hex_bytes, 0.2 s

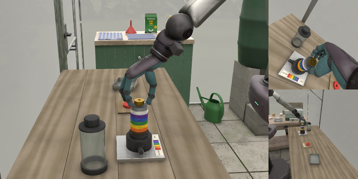R 15 335 816, 1 100 -1, -100 1 -9, 38, tips 15 20 124, 21 74 126, 4 74 126, -12 74 121, -27 76 109. Base. Camera 499, 0 35 94, 100 0 0

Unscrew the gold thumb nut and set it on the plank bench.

7FC8097FC7EF7F1B0F99A800800800800800800800800800800800800800800800800800800
